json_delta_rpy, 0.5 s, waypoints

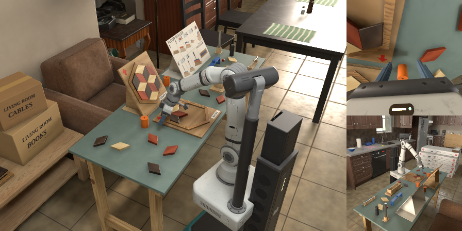R 504 63 75, 32 22 -92, -58 81 -1, 68. Base. Camera -551 1069 1179, 56 -58 -60, -72 -69 0

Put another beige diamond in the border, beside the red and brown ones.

{"arm": {"position": {"x": 34.1, "y": 209.0, "z": -5.3}, "rotation": {"roll": 0.6, "pitch": 0.2, "yaw": 32.4}}}
